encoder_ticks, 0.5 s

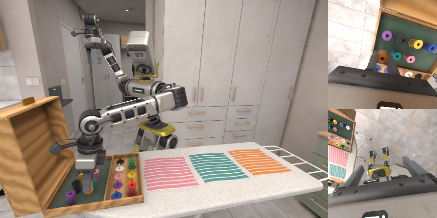R joints 163 25 -118 82 -28 109 -129, 316 -129 1338, 0 0 -100, 0 -100 0, 110. L joints 100 44 -111 69 104 -72 -13, 568 312 952, 11 -8 -99, -56 -83 0, 25. Torso joints 420. Base. Camera 708 748 1310, -72 -64 -26, -67 74 2
3899,2330,703,2984,1724,3288,583,110,3189,2551,780,2829,3233,1231,1901,25,420,0,0,2048

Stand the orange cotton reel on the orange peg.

3900,2330,703,2983,1724,3289,583,110,3261,2662,749,2998,3212,1219,1957,20,419,0,0,2048
